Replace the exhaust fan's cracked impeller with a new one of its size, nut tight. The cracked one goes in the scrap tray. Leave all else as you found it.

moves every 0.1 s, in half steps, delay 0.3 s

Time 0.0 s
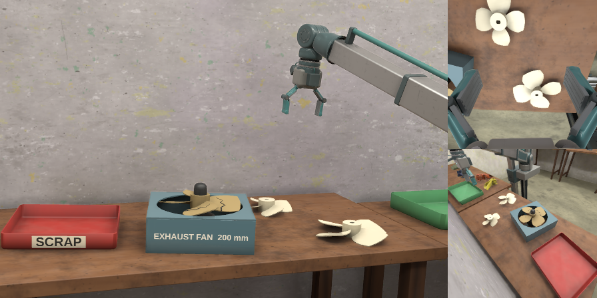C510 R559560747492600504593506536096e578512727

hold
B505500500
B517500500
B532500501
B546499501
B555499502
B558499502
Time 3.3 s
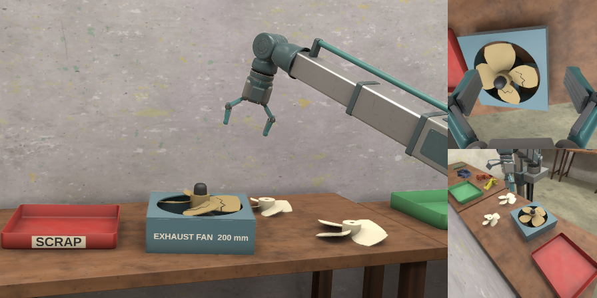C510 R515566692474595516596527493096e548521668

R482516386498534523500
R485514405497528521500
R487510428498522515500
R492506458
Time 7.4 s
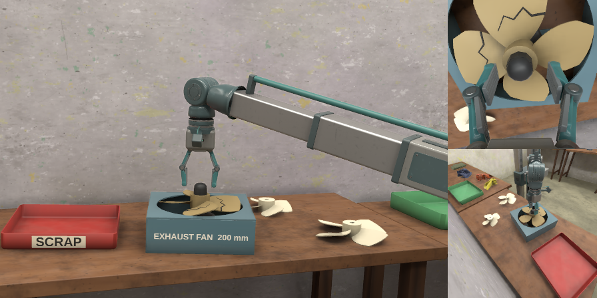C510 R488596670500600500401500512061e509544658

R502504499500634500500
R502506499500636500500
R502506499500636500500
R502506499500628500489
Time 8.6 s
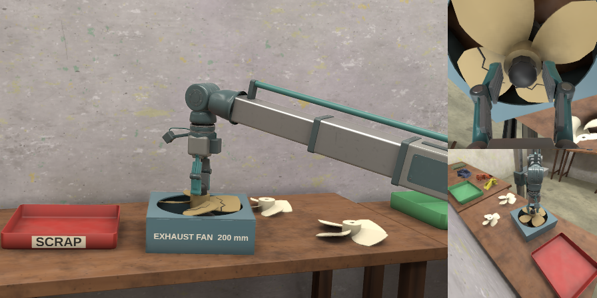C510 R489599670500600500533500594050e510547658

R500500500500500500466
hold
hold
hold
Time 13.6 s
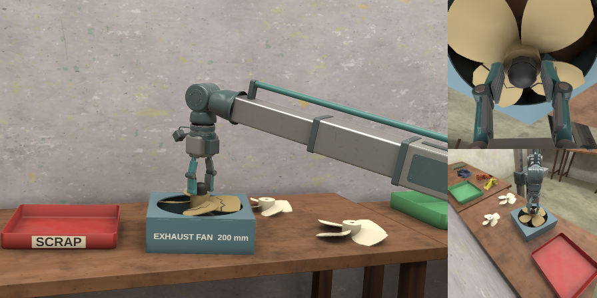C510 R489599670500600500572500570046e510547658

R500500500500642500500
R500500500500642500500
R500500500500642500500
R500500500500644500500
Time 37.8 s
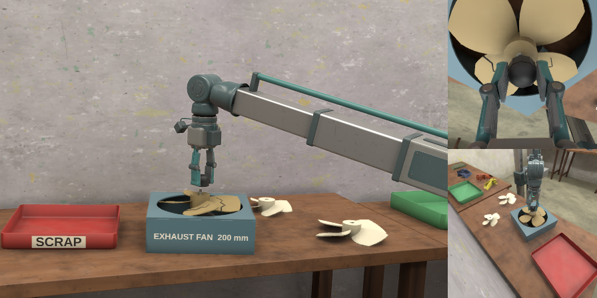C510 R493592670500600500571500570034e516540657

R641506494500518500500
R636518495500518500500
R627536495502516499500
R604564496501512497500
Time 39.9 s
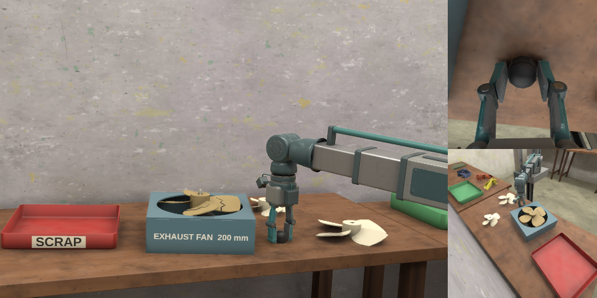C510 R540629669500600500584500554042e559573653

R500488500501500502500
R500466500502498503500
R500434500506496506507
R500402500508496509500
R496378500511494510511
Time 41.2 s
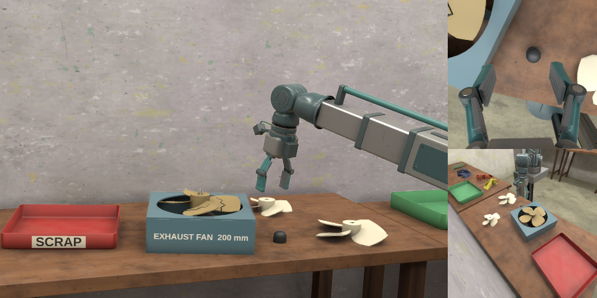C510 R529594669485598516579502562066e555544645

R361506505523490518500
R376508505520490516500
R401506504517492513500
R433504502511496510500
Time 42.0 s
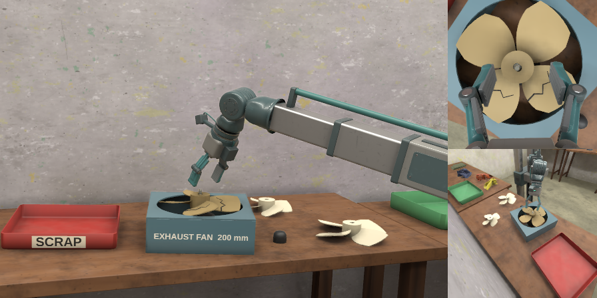C510 R489594671466588535572500570066e530549639

R500518500
R501534502
R501546502
R501542502
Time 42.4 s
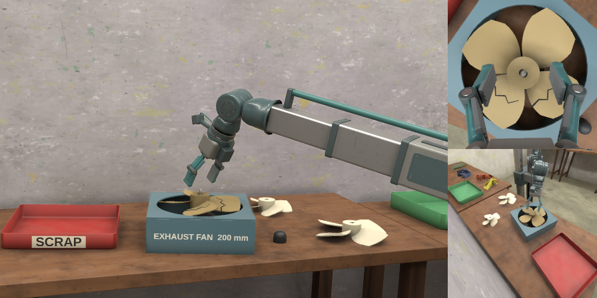C510 R489594671466587535572500570066e530549639

R500528500
hold
hold
R500500500500500500460
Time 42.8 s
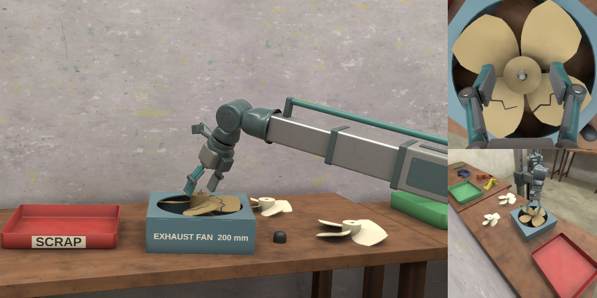C510 R489601671466587535572500570066e530555639

R500500500500500500460
R500500500500500500460
R500500500500500500460
R500500500500500500460
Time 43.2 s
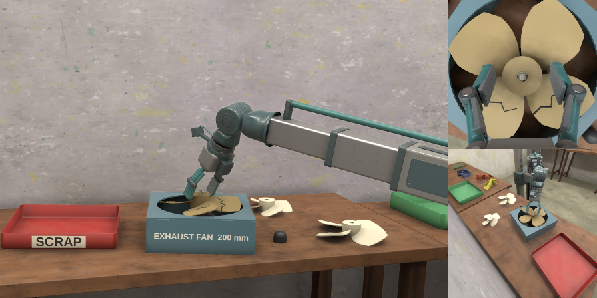C510 R489602671466587535572500570063e530556639

R500500500500500500490
R500500500500500500490
R500500500500500500490
hold
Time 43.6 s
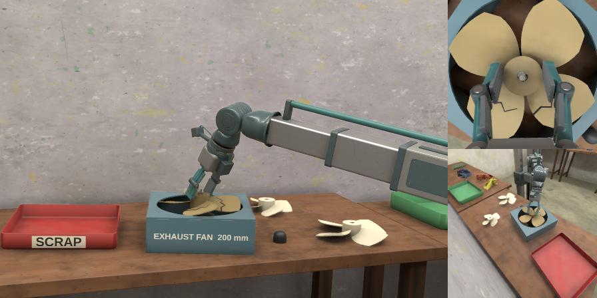C510 R489602671466587535572500570049e530556639

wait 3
R500486500
R500470500
R500446500
R499430498
R490420499
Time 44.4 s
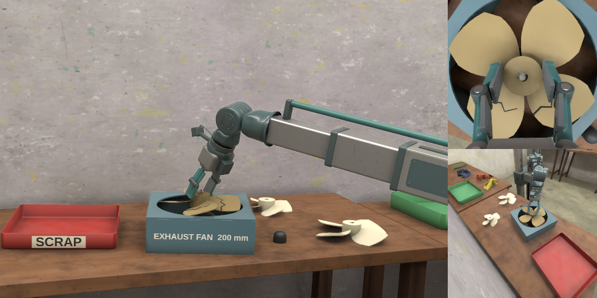C510 R489601671466587535572500570049e530556639

R476420499500498500500
R440442498500496500500
R404468497500494500500
R377488497500494500500
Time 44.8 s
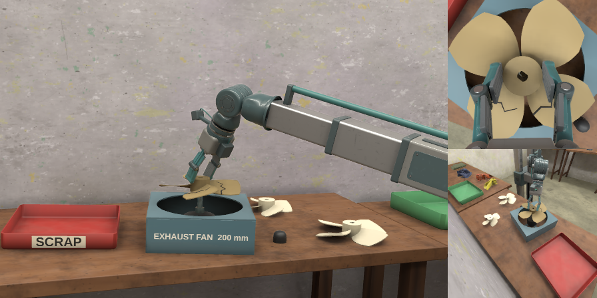C510 R488590671466587535572500570049e529547639

R367498496500492500500
R365500495500492500500
R365502495500492500500
R365502495501492502500
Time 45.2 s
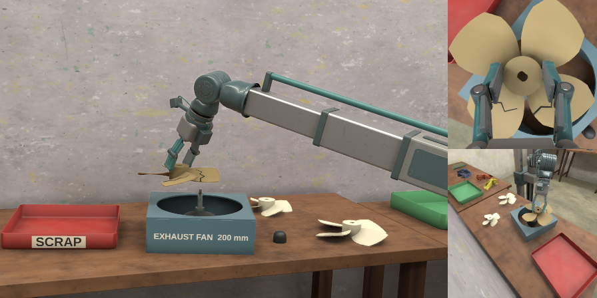C510 R472584670465587534569500572049e516540640

R365500495501492502500
R365500495501492502500
R365500495500492500500
R365502495500492500500
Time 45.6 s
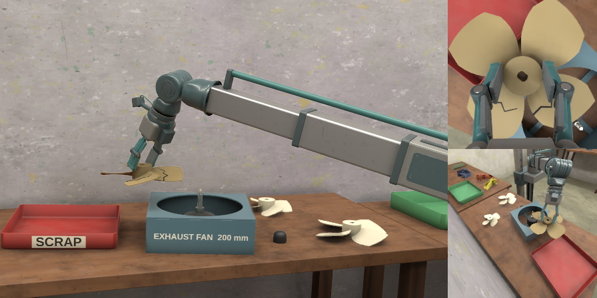C510 R446585669463587532565500576049e490540641

R367506496500492500500
R372520496500492500500
R381540495501492502500
R406568498
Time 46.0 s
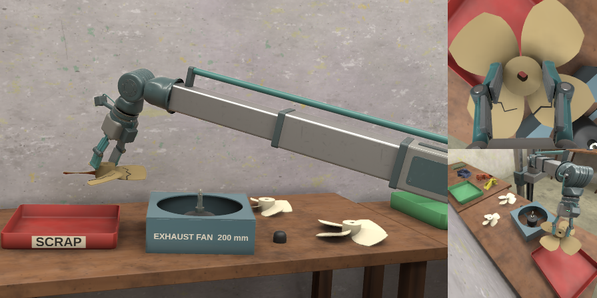C510 R426585669462587531562500578049e473540642

R435592498499496503500
R466612498
R486616497500498500500
R497614499
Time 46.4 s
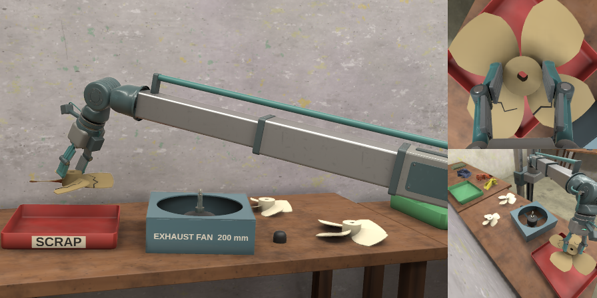C510 R406595668460587529559500581049e451549643

R502602499
R502578499
R502554499
R500526500
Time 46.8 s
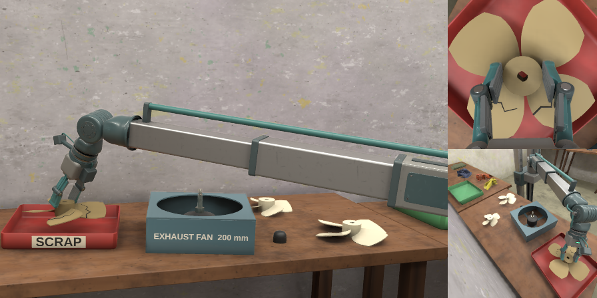C510 R404614668460587529558500581049e450566643

hold
hold
hold
R500502500500500500518
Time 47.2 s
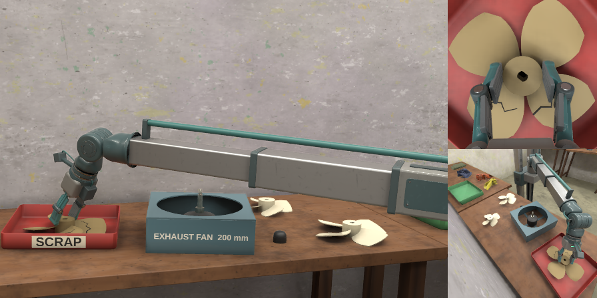C510 R404621668460587529558500581049e450572643

hold
hold
R500500500
hold
hold
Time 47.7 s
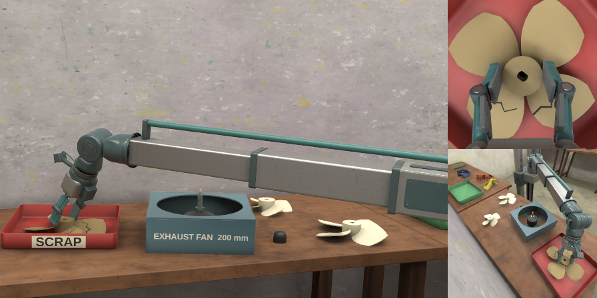C510 R404621668460587529558500581059e450573643

R500488500
R500468500500502500500
R502436499500504500505
R504402500499506498500
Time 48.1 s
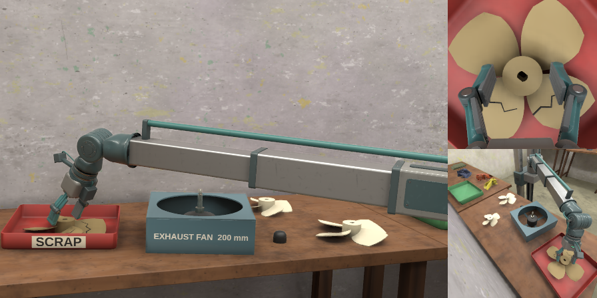C510 R404621668460587529558500581067e450572643

R517382501497506499507
R538376504497508499500
R567394510497510499500
R597420512499512498500
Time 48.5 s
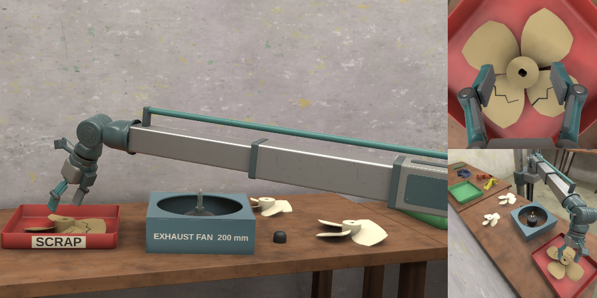C510 R404610668461587530560500580072e450564643

R618452515499514498500
R631476517499512498500
R636492516499512498500
R636498516499512498500
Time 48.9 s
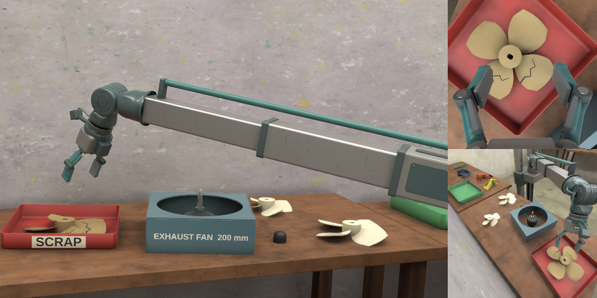C510 R416593669463588531565501576074e458547643

R637500515499512498500
R638500517499512498500
R638500517499512498500
R636500516499512498500
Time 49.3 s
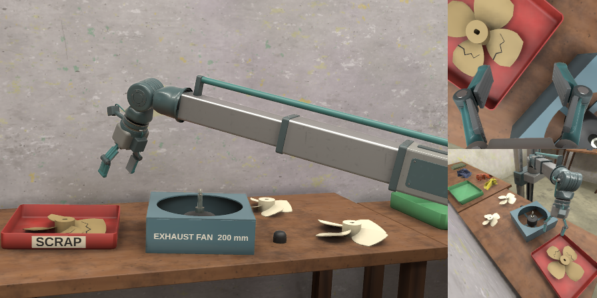C510 R439591672466588533570501571074e478545644

R637500518499512498500
R637502515499512498500
R638502517499512498500
R637500515500512500500
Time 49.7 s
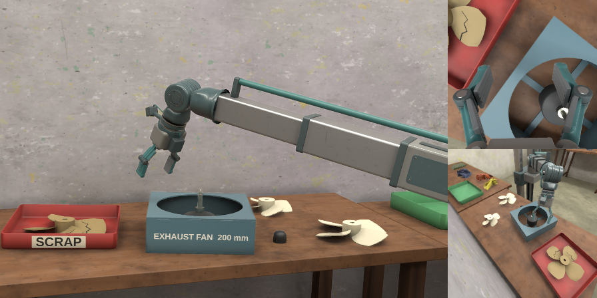C510 R465591675469589534575501566074e505545645

R636500516500512500500
R637500515500512500500
R637500515501512497500
R637500515501512497500
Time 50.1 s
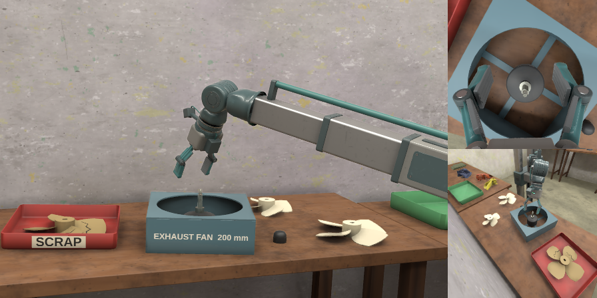C510 R489591678472589536580501560074e526545645

R637500518501512497500
R637500518499512498500
R638500517500512500500
R637500515500512500500
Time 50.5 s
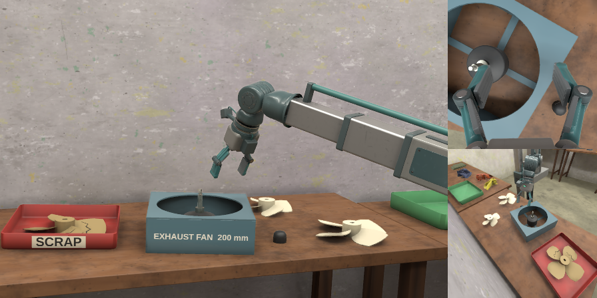C510 R509591680474589538583501555074e541546645

R637500515500512500500
R636500516500512500500
R637502515501512497500
R637502515501514497500
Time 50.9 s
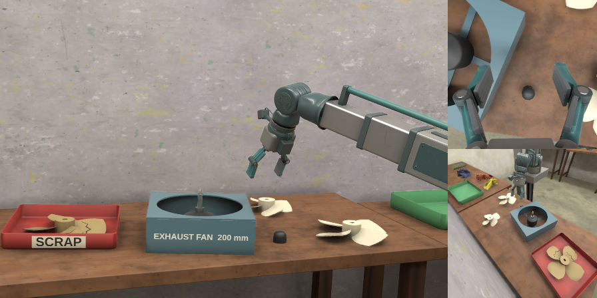C510 R532591683477589539587501549074e562546646

R637500515502514499500
R637500518502512499500
R636508516502512499500
R630522515502512499500
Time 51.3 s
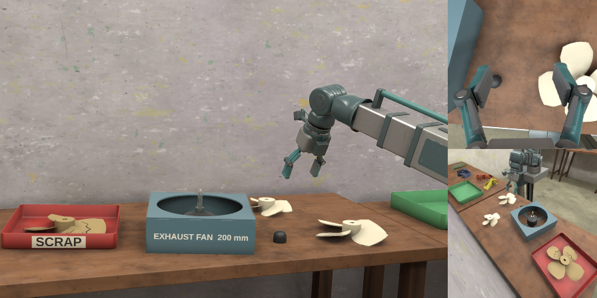C510 R559591686481589541591500542074e586547645

R616546512500514500500
R595572511500514500500
R565584509502512499500
R536580505502508499500
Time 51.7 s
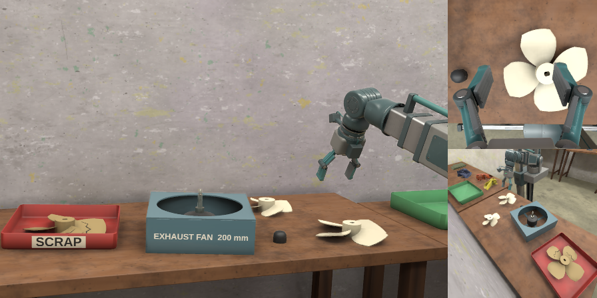C510 R579593689483589543593500537074e600549645

R517558501
R504532500
R502512499500502500500
hold
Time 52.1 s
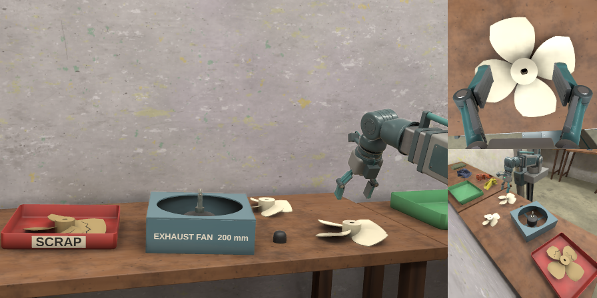C510 R589607690486588544595500531074e611561644

hold
hold
R497516499500500500497
R497534499500500500493
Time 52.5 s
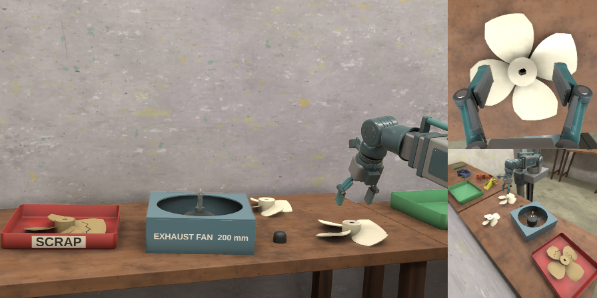C510 R590609690486588544595500530074e611563644

R499554498
R499564498
R499558498
R499546498
R500526500
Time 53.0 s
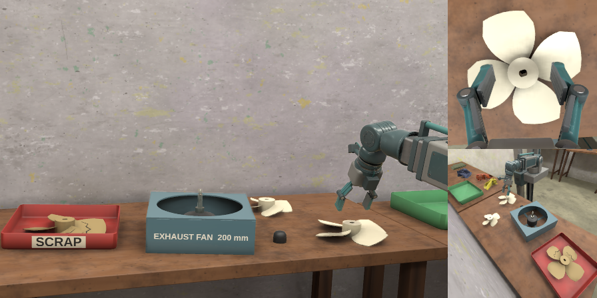C510 R589615690486588544596500530067e611568644

hold
hold
R500500500500500500460
R500500500500500500460
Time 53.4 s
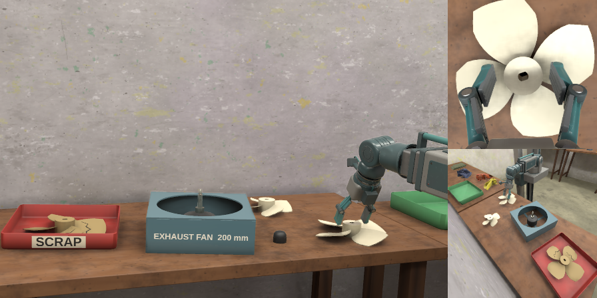C510 R589622690486588544595500530067e611573644

R500500500500500500460
R500500500500500500460
R500500500500500500460
R500500500500500500490
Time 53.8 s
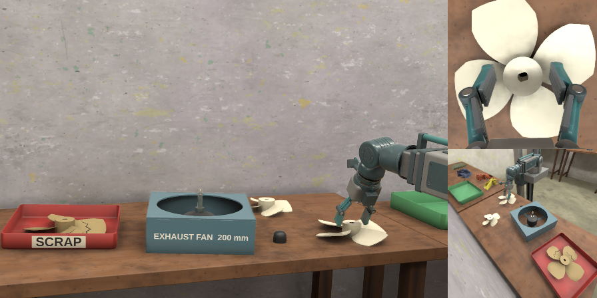C510 R589622690486588544595500530063e611573644

R500500500500500500490
R500500500500500500490
hold
hold
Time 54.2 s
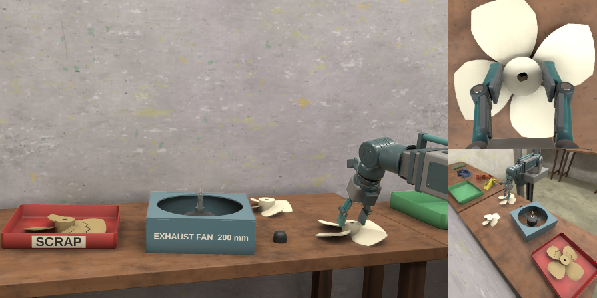C510 R589622690486588545595500530049e611573644

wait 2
R500480500
R500456500
R500418500500504500500
R499390498500506500500
R494374499500508500500
R487370499500510500500
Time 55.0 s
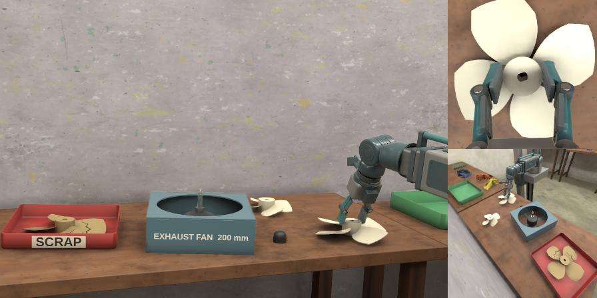C510 R589618690486589544596500530049e611568644

R464382495500514500500
R436398488500516500500
R406428481500516500500
R385456478500518500500
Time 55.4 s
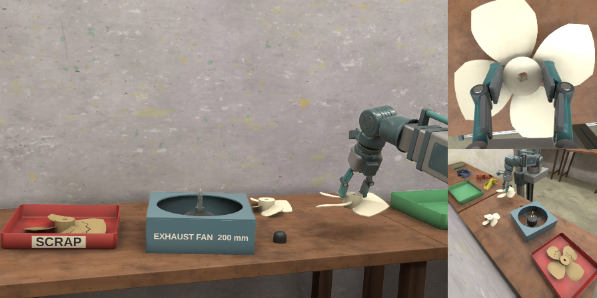C510 R589600690488589545597500526049e609555644

R375482477498518501500
R369494476498518501500
R369498476498516501500
R368500474500516500500
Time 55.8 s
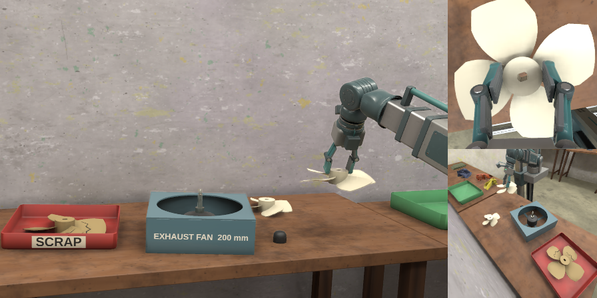C510 R575586687493589546599500516049e595543643

R368500474500516500500
R369500476500516500500
R369498476498516501500
R369498476498516501500
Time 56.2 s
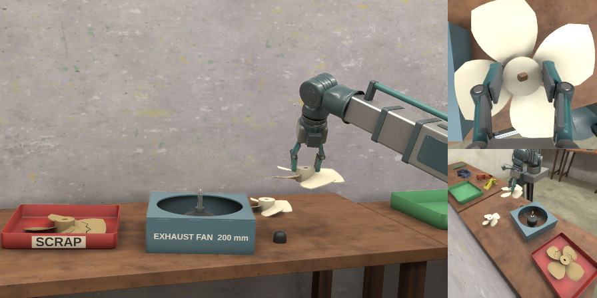C510 R553585683497589546600500506049e573542641

R370498473500516500500
R368498474500516500500
R370500473500516500500
R369500476501516502500
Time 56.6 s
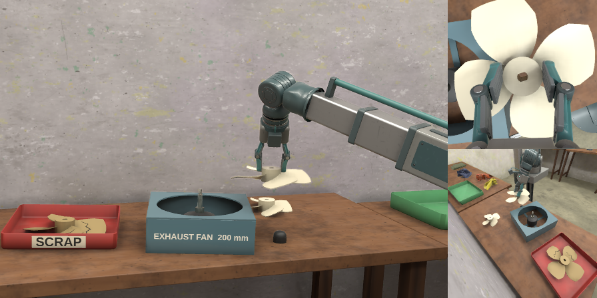C510 R528585678503589545600500495049e544541639

R371500475501516502500
R376502476503516501500
R401510482500512500500
R433520488500508500500
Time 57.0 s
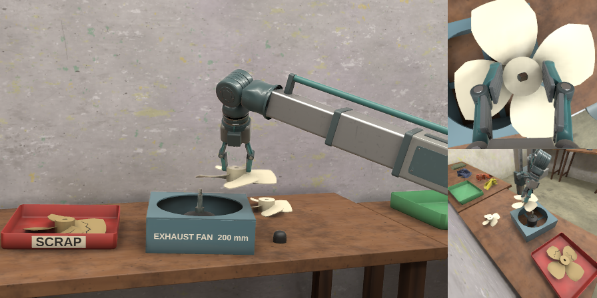C510 R508585675507589545599500486049e526540637

R465518494
hold
hold
hold
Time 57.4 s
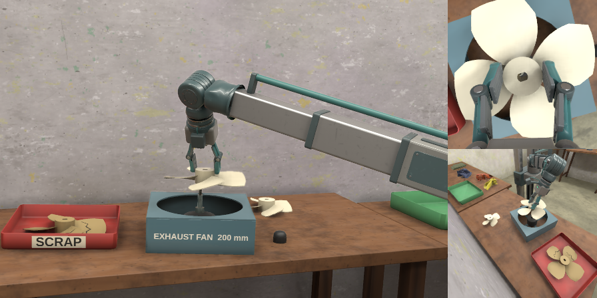C510 R490587671510589545598500478049e507541635

hold
R503506501500502500500
R504514500
R503522501
R503522501
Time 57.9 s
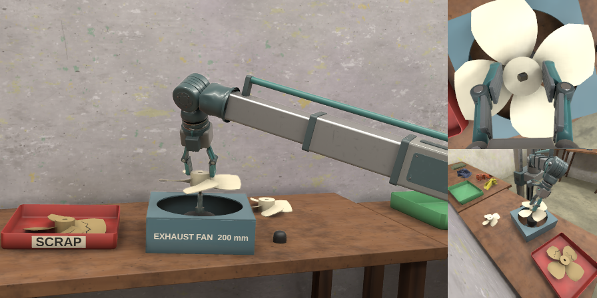C510 R489588671510589545598500478049e505543635

R500522500
R500522500
R500526500
R500528500
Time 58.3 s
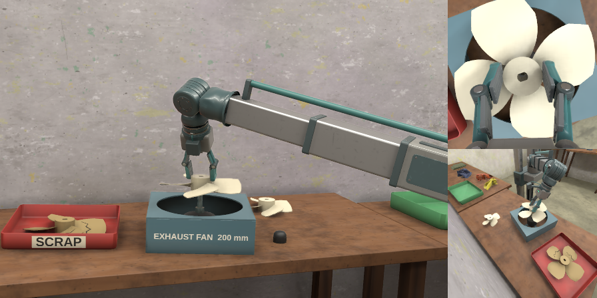C510 R489591671511589545597500477049e505545635

R500532500
R500532500
R500534500
R502530499
